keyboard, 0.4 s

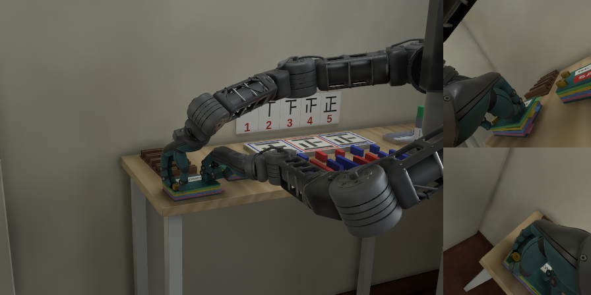R -103 501 1276, 0 100 -1, -63 0 77, 29, tips 14 26 124, 24 69 125, 6 70 125, -10 40 62. L -24 504 1332, -58 74 35, 63 67 -38, 0, tips 15 -49 122, 25 -50 126, 7 -51 126, -10 -41 62. Base. Camera 541, 0 30 95, 100 -2 0

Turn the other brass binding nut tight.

R> d1 r1 s1 q40 thumb 1 1 0 index 0 -1 1 ring 0 0 1
